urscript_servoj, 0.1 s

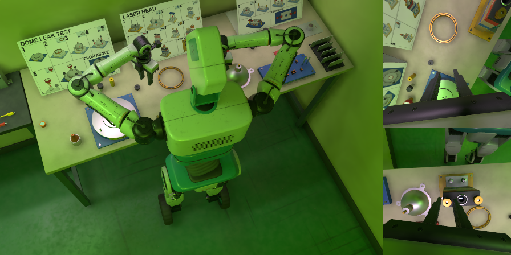R joints 114 45 -107 127 -76 80 83, 346 -161 1008, 0 0 -100, 9 100 0, 35. L joints 96 44 -81 116 -80 99 19, 391 167 1043, 0 0 -100, -80 -60 0, 40. Torso joints 398. Base. Camera -540 285 2506, 39 -16 -91, -28 -96 5
servoj([1.9955, 0.7856, -1.8740, 2.2081, -1.3235, 1.4015, 1.4506]) # right
rq_move(185) # right
servoj([1.6732, 0.7705, -1.4219, 2.0179, -1.4039, 1.7365, 0.3398]) # left
rq_move(176) # left
set_torso([0.398])
set_base([0.000, 0.000, 0.0000])

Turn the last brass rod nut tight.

servoj([1.9709, 0.7892, -1.8440, 2.2074, -1.3317, 1.4231, 0.9940]) # right
servoj([1.6747, 0.7704, -1.4210, 2.0174, -1.4023, 1.7377, 0.3399]) # left
set_base([0.000, 0.000, 0.0003])
